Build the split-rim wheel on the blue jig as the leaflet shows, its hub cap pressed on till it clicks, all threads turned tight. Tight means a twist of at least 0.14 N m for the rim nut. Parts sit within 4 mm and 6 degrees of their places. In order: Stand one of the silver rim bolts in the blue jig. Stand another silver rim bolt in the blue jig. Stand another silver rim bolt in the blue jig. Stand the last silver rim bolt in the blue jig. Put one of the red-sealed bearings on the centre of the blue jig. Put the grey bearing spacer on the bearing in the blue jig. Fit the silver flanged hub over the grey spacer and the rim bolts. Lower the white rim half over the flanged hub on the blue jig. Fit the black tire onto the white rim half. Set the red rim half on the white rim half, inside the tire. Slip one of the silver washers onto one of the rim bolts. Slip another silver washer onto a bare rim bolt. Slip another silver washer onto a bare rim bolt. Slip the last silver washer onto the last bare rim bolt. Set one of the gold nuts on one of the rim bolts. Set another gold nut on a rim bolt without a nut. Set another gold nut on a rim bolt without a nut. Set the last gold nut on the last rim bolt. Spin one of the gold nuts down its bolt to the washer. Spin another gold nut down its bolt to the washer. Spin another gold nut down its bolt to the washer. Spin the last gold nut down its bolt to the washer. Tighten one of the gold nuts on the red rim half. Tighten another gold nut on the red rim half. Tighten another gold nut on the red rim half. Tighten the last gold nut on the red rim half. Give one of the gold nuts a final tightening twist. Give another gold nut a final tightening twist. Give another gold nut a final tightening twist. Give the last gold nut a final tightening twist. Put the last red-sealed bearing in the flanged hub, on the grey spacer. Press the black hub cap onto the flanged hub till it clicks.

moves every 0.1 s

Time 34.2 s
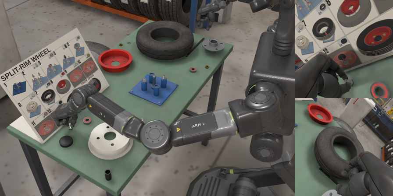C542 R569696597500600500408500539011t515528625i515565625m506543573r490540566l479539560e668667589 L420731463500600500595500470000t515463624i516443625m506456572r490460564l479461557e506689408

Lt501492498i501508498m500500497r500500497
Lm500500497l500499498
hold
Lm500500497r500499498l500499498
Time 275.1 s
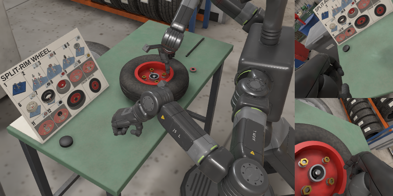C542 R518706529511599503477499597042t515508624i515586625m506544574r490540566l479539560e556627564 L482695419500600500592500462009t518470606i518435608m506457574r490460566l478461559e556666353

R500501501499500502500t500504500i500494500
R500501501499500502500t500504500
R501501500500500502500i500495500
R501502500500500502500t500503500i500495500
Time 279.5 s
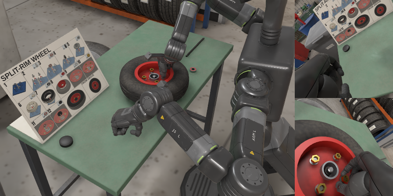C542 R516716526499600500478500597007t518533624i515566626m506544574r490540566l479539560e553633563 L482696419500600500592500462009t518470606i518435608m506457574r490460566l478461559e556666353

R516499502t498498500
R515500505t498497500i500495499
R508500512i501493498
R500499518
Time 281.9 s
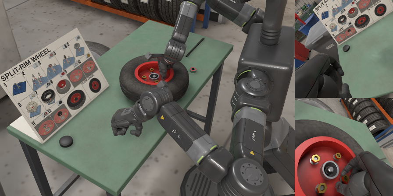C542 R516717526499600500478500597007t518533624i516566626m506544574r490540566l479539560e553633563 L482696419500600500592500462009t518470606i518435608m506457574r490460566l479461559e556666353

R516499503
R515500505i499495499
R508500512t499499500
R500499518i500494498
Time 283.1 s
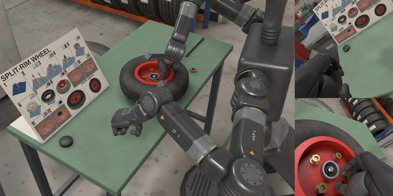C542 R516717526499600500478500597007t518533624i516567626m506544574r490540566l479539560e553633563 L482696419500600500592500462009t518470606i518435608m506457574r490460566l479461559e556666353

R516499503e504494502
R515499505t498498500i500494499
R508500512i500493499
R500499518t499499500i500493499
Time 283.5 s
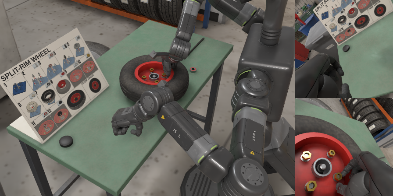C542 R520717529500600500478500597007t516531624i515562625m506544574r490540566l479539560e555631566 L482695419499600500592501462009t518470606i518435608m506457574r490460566l479461559e556667353

R493499514i500498500
R489499505i500501500
R487500499
R487500497t505504500
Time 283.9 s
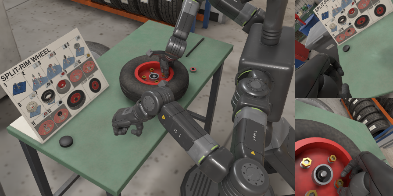C542 R517717531500600500477500597012t509525625i515562625m506544574r490540566l479539560e555632567 L482695419499600500592501462009t518470606i518435608m506457574r490460566l479461559e556667353

R490500499t508507499i500501500
Rt508509499
Rt506510498
hold
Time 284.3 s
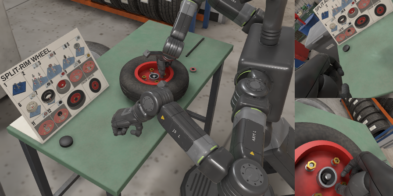C542 R514717530500600500477500597009t518529625i516562625m506544574r490540566l479539560e555633566 L482696419500600500592500462009t518470606i518435608m506457574r490460566l479461559e556667353

Rt501507498
R501499499t499506499
R503499491t498505499
R506499484t497504499
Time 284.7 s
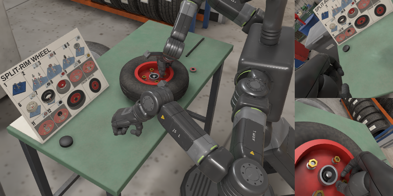C542 R514717529500600500478500597004t519534624i516563625m506544574r490540566l479539560e554633565 L482695419500600500592500462009t518470606i518435608m506457574r490460566l479461559e556667353

R509500487t497500500
R512500495t498496501
R515500502t498495501
R515500506t499496501i499494499
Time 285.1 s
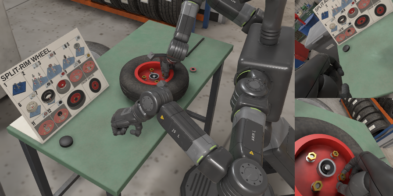C542 R519717527500600500478500597009t515532624i515568626m506544574r490540566l479539560e554632564 L482696419500600500592500462009t518470606i518435608m506457574r490460566l479461559e556667353

R509500512i499493499
R500499518i500493499
R492499514i500498500
R489499506i500501500
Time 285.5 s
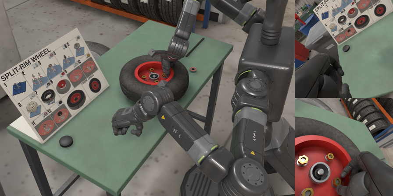C542 R518717532500600500477500597011t512527625i515561625m506544574r490540566l479539560e556632568 L482695419499600500592501462009t518470606i518435608m506457574r490460566l479461559e556667353

R487499499
R487500495t506505499
R492500489t508507499
R500500484t508509498
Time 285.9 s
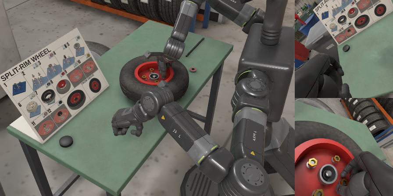C542 R515717529500600500478500597010t515528625i515562625m506544574r490540566l479539560e554633565 L482695419500600500592501462009t518470606i518435608m506457574r490460566l479461559e556667353

R508500488t503505499
R512499496t499500500
R516499502
R516500506t498498501
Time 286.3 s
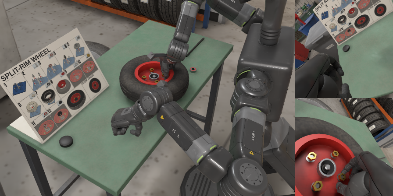C542 R519717527500600500478500597009t516532624i515568626m506544574r490540566l479539560e554632564 L482696419500600500592500462009t518470606i518435608m506457574r490460566l479461559e556667353

R509500512i500493499e506495508
R500499518i500493498
R492499514i500498500
R488499506i500501500
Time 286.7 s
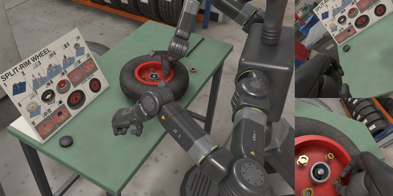C542 R518717532500600500477500597011t512527625i515561625m506544574r490540566l479539560e556631568 L482695419499600500592501462009t518470606i518435608m506457574r490460566l479461559e556667353

R487499500
R487500496t505505499
R492500488t508508499
R500500483t508510498
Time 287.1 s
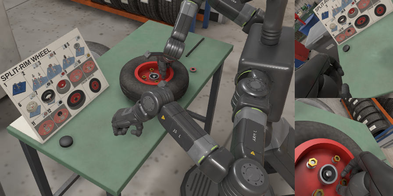C542 R515717529500600500478500597010t514528625i515562625m506544574r490540566l479539560e554633565 L482695419499600500592501462009t518470606i518435608m506457574r490460566l479461559e556667353

R508500488t504506499
R513499497t499500500
R516499503t498498501
R515500505
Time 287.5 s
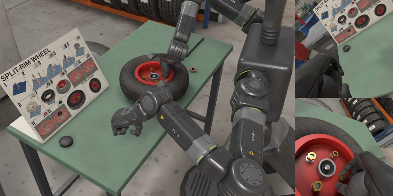C542 R519717527500600500478500597009t516532624i515567626m506544574r490540566l479539560e554632564 L482696419500600500592500462009t518470606i518435608m506457574r490460566l479461559e556667353

R508500511t499498500i500494499
R500499517i500494499
R493499514i500497500
R489499506i500501500
